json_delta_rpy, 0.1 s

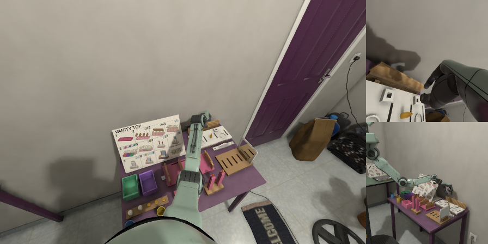R 711 -484 154, -1 -47 -88, 87 -44 23, 7, tips 19 38 149, 21 75 151, 8 52 90, -14 48 80. Base. Head -23 43. Camera 106 -33 869, 67 -29 -69, -40 -92 0

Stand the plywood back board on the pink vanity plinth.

{"arm": {"position": {"x": 0.0, "y": -0.1, "z": -8.7}, "grip": 0.05}}
